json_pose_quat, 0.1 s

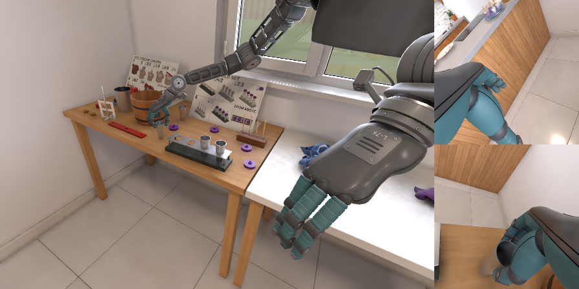R 506 -531 83, 1 0 -100, 100 -1 1, 40, tips 15 19 125, 24 74 125, 6 74 125, -10 40 66. L 480 297 337, 0 0 -100, -100 0 0, 96, tips 15 12 123, 21 -106 124, 4 -106 125, -13 -107 122. Base. Camera 694 394 562, -41 -73 -54, -89 46 6
{"right": {"position": [0.506, -0.531, 0.083], "rotation": [0.004, 0.711, 0.703, 0.000], "gripper": 0.040, "thumb": [0.015, 0.019, 0.125], "index": [0.024, 0.074, 0.125], "middle": [0.006, 0.074, 0.125], "ring": [-0.010, 0.040, 0.066]}, "left": {"position": [0.480, 0.297, 0.337], "rotation": [0.000, -0.707, 0.707, 0.000], "gripper": 0.096, "thumb": [0.015, 0.012, 0.123], "index": [0.021, -0.106, 0.124], "middle": [0.004, -0.106, 0.125], "ring": [-0.013, -0.107, 0.122]}, "base": [0.000, 0.000, 0.000]}

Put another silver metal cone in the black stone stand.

{"right": {"gripper": 0.023, "thumb": [0.015, 0.029, 0.123], "index": [0.024, 0.068, 0.124], "middle": [0.006, 0.069, 0.124], "ring": [-0.010, 0.040, 0.065]}}
